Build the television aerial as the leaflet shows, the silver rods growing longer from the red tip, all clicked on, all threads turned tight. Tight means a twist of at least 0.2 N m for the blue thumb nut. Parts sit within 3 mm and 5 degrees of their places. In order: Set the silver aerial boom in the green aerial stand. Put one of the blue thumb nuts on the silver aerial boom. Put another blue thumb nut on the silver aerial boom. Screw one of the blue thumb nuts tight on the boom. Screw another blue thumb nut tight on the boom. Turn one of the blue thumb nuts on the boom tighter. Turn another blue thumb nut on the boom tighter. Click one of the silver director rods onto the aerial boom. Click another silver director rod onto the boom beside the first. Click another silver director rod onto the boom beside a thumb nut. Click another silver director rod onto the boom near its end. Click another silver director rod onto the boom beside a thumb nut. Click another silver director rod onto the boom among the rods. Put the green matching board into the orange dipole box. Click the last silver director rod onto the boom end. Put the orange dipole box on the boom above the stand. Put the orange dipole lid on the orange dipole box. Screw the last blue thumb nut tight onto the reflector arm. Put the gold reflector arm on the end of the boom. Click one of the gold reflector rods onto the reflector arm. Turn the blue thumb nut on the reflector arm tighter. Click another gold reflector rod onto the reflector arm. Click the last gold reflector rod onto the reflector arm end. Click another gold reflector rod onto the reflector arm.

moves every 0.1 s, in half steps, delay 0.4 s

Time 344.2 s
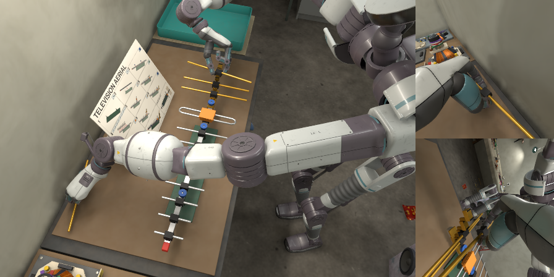C554 R520727505507578438599500512014t522534653i523581655m509556578e573652595 L397771384469594516545500589014t522467653i524420654m509445579e532687369

hold
Rt503532489i505469488m500501499
Rt503525492i504475492m500501498
R499502498500496500500t502520495i503481495
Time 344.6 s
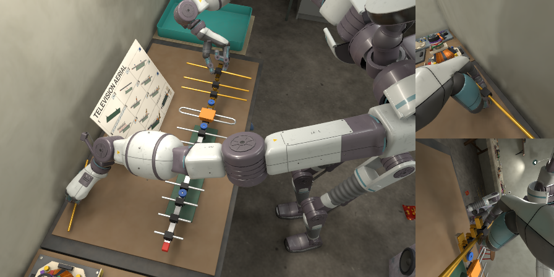C554 R520733509511578438598500518014t522534653i523581655m509556578e572652594 L396771384469594516545500589014t522467653i524420654m509445579e532687369

R499508498500486500500i503481494m500499500
R500512496500482500500
R500512496
R500512500
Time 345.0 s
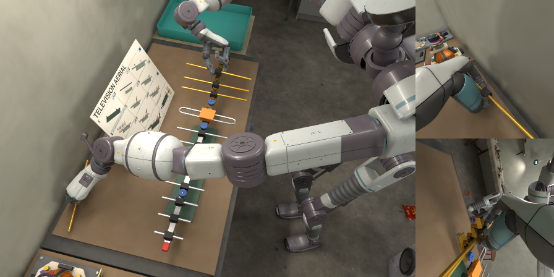C554 R520732509511578438598500518016t522533653i523581655m509557577e571652593 L397771384469594516545500589014t522467653i524420654m509445579e532687369

R501510502
R500512500
R500518500
R500522500t503523494i503479494m500500501
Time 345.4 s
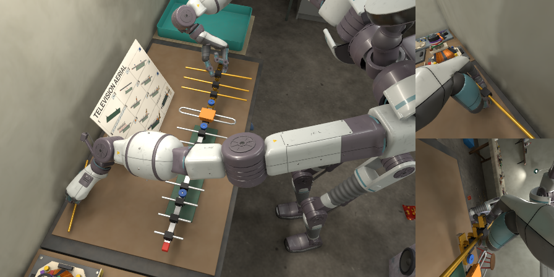C554 R520735508517578440596500527016t522532653i523581655m509555577e568652591 L396772384469594516545500589014t522467653i523420654m509445579e532687369

R502526499t505527492i504474492
R501528497500498500500t504531490i505470489
Rt505534488i506466487
Rt506537486i507462484
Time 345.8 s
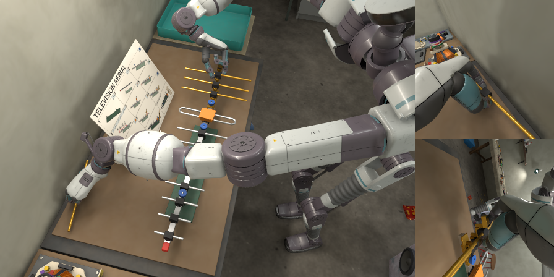C554 R520737509516578440596501526015t520533653i523581655m509555577e567653591 L397771384469594516545500589014t522467653i523420654m509445579e532687369

Rt507541484i508459482
R503522501t507540484
R503514501t504523493i504476492 L498490501
R503500501t501502500i501498500 L497474499
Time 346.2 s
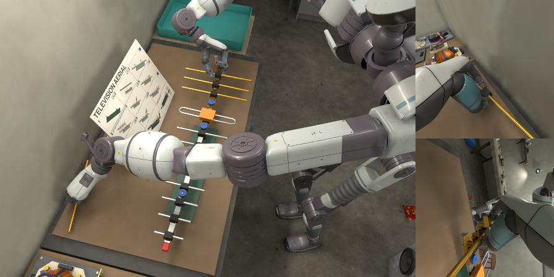C554 R520738508516578439596501527014t519535652i523581655m509555578e567653591 L397771384469594516545500589014t522467653i523420654m509445579e532687369

R504494500t501500500i500501500 L501450497
R503494501t500500499 L514428492e502442445
R501486502t500500499i500501500 L532416479e509428418
R500472507 L556420465e521424394
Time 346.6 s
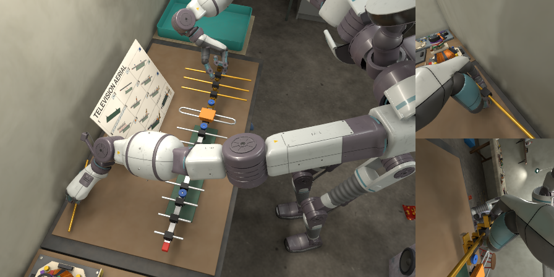C554 R520738508516578440596500526015t519533652i523582655m509555578e567653591 L397769384469594516545500589014t522467653i523420654m509445579e532685367

R496458516503500501500t500497500i500503499 L575432458e535434379
R489450528508500502500t501493501i499508500m500499506 L581438456e543440384
R480458544516500504500t502490501i499510500m500499507 L587450470e545450399
R469478565525500506500t502493501i499507500m500501509 L589454494e541454420
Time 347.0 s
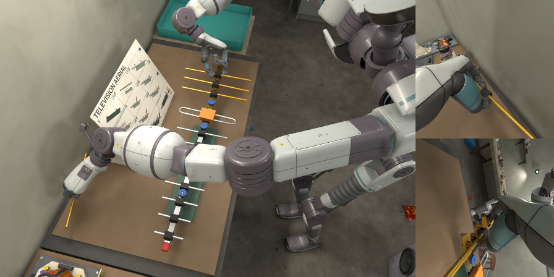C554 R520735509517578440596501527018t519531652i523584655m509555578e568652592 L403753380468594515545501589014t522467653i523420654m509445579e534671351

R462498581532500507500m500500508 L590466523501506497500e537464436
R460508589536500509500m500500507 L584476552501518497500e530470452
R464520589534500510500 L575486572500528496500e521478469
R475532583534500510500 L564492585500534496500e511486484
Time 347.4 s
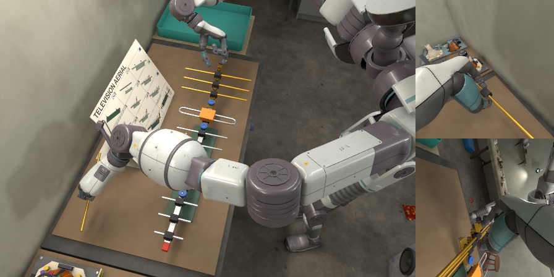C554 R516726519514585449596501527031t520523653i522593655m509555586e571649593 L421740374468593516545501589014t522467653i523420654m509445579e544659328

R482550571533500508500 L558496594501536497500e507490491
R486570555533500508500 L554500596501536497500e500494500
R486576539531500509500 L550496596502536499500e498494504
R489570525526498508500 L551496598502536499500e497490507
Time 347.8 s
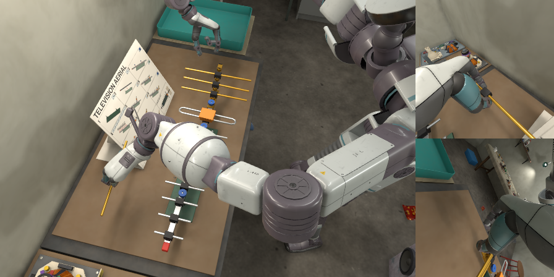C554 R508730539508595470596500527033t521522653i522594655m509555592e571647593 L438736388472594520561501580014t522467653i523420654m509445579e549654321

R493556516520498507500 L552492595502534499500e494490510
R498540508515500505500 L552488595502534499500e492490514
R502528503509500504500 L553488597501536497500e490492518
L550482596502536499500e489488521
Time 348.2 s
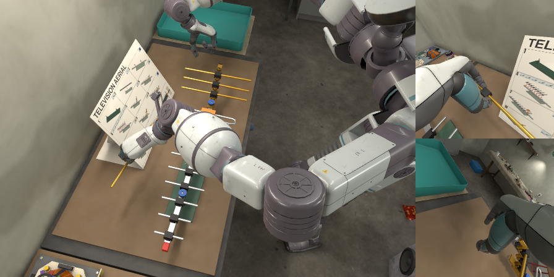C554 R505746549503600491596500527033t521522653i522594655m509555592e567649590 L450735409478594527579501561014t522467653i523420654m509445579e548652322

L549480594502534499500e488488523
L549482594502534499500e485488530
R498500501 L549478594502536499500e484486533
L550478591500536500500e484488533
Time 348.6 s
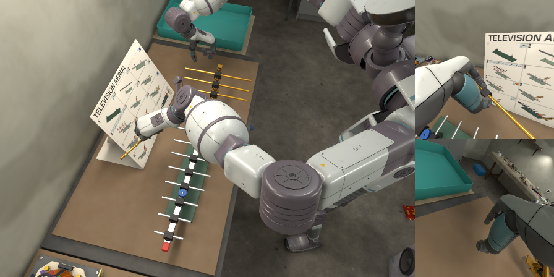C554 R505752550500600498596500528033t521522653i522594655m509555592e564650589 L461732431486594531592501538014t522467653i523420654m509445579e546650326

L549474594500534500500e484486535
L551474593502534499500e484482540
L552476592502534499500e486478539
L553476589502534499500e484480544
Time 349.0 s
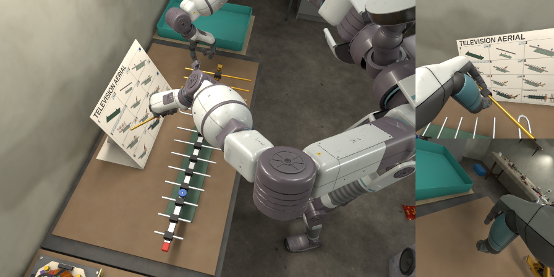C554 R505752550500600498596500528033t521522653i522594655m509555592e564650589 L472727451495594533599501513014t522467653i523420654m509445579e543646332

L555478588502536499500e484486544
L558478589502536499500e485484546
L559476588500534500500
L564480585500534500500
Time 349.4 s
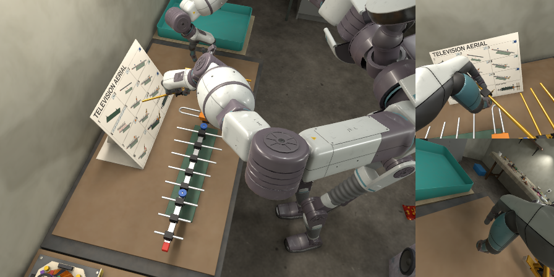C554 R505752550500600498596500528033t521522653i522594655m509555592e564650589 L484722471504594534599501488014t522467653i523420654m509445579e539642342

L568482583502534499500e487490549
L572484578502534499500e489484553
L573490575502532499500
L572504571502528499500
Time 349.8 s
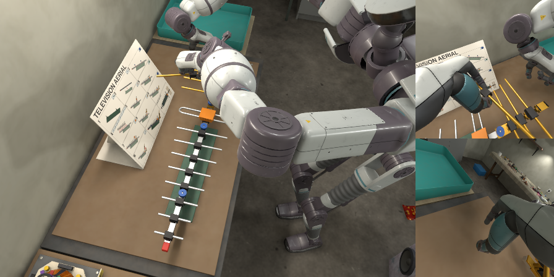C554 R505752550500600498596500528033t521522653i522594655m509555592e564650589 L498717491512594531592501462014t522467653i523420654m509445579e536639353

R500500500 L562518561500520500500e487512549
L547534544e488520539
L530542527e490530527
L512538512502500499500e493528516
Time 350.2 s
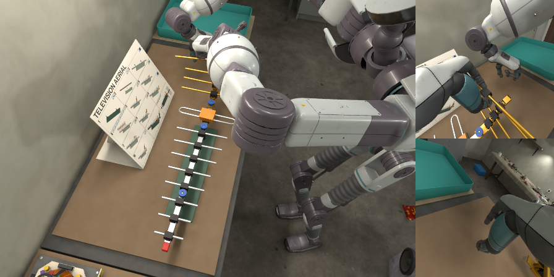C554 R505752550500600498596500528033t521522653i522594655m509555592e564650589 L514716507519594528581501441014t522467653i523420654m509445579e533638364

L503528501
hold
L500502500
hold
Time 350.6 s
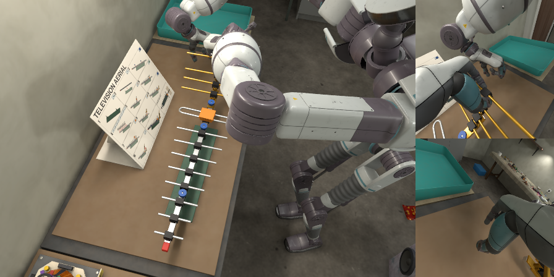C554 R505752551500600498596500528033t521522653i522594655m509555592e564650589 L521724514520594526578500438014t522467653i523420654m509445579e531642371

hold
hold
L497506499500504500500
L496512500500506500500
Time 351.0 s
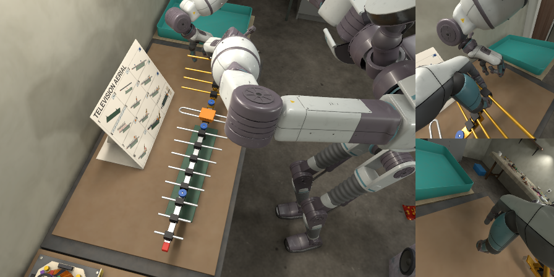C554 R505752550500600498596500528033t521522653i522594655m509555592e564650589 L521725514521594527578501438014t522467653i523420654m509445579e531644371

L497514499
L500512500
L500510500
L500510500
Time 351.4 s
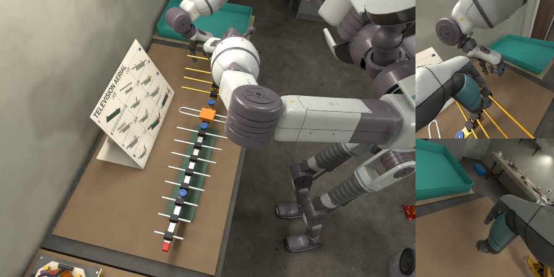C554 R505752550500600498596500528033t521522653i522594655m509555592e564650589 L521727514521594526577501436014t522467653i523420654m509445579e531645371

L500516500
L500520500
L500520500
L500526500500500500500t505460484e498514501
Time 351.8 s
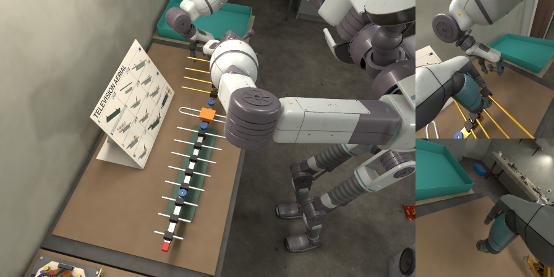C554 R505752550500600498596500528033t521522653i522594655m509555592e564650589 L520729514521594526577501436014t522467653i523420654m509445579e530647371

L500528500
hold
hold
hold
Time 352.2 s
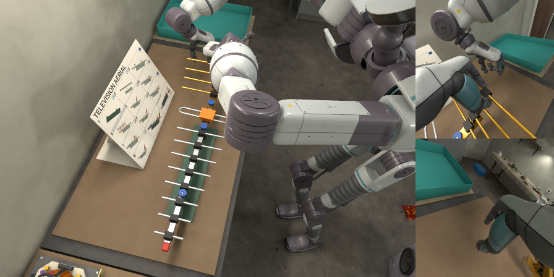C554 R505751550500600498596500528033t521522653i522594655m509555592e564650589 L520730514521594527577501436014t523467653i524420654m509445579e530648371

L500510500t502469490i505531489
L500498500t500489498i501511498
L498496501t500501500i500501500
L500494500i500500499
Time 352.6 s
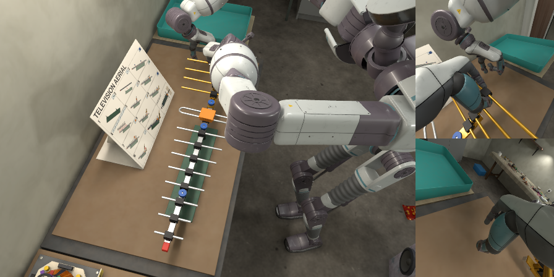C554 R505752550500600498596500528033t521522653i522594655m509555592e564650589 L520731514521594527577502436014t523467652i524420654m509445579e530648371

L498482497t501500499i500499499
L496468493e505470497
L494458485498500501500t501501500i500498500
L492458475496500505500t500506500i499493500m500501504
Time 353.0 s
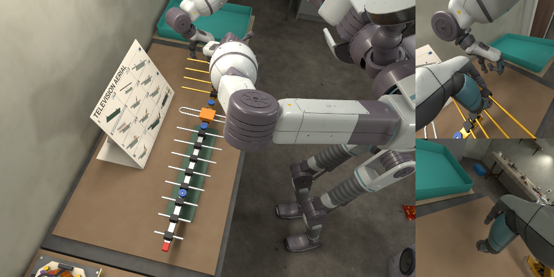C554 R505752551500600498596500527033t521522653i522594655m509555592e564650589 L520730514521594527577501436018t522470653i523418655m509445579e530647371

L488470452492500507500t499509501i498490501m500501508
L484480430490500506500i499492500m500502509e517462450
L479492414488500507500i499495500m499500508e520464444
L480500407489500509500m499499506e523468437
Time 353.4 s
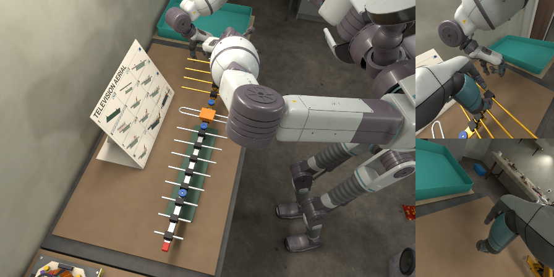C554 R505752550500600498596500528033t521522653i522594655m509555592e564650589 L519722511520595525577501436021t523471653i523415654m509445580e532640368

L482506406489500509500e525470436
L484508407487500510500
L489512407486500508500
L492512407486500508500e528482441
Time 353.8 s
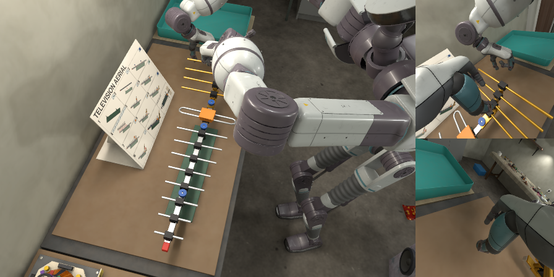C554 R505752550500600498596500528033t521522653i522594655m509555592e564650589 L515720493513597518577501436031t522478653i521406654m508446591e536633356

L491514410486500508500e528482446
L489512418489500509500m500500501e528482453
Re496500498 L486514434490500506500e521490462
L481510448491500505500e516496472
